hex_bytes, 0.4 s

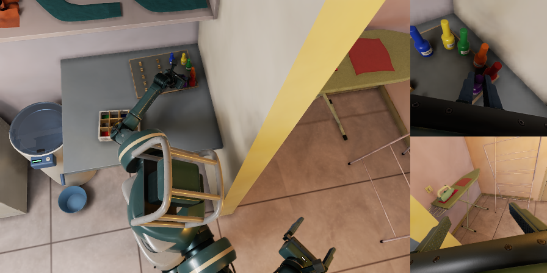R 387 949 123, 65 33 68, 71 5 -71, 110. L -23 1352 955, 46 67 58, 78 0 -62, 17. Base. Camera 1433, 6 91 42, 100 -6 0

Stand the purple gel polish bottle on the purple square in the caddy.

80080080080080080000087C802794800800800E80800800800
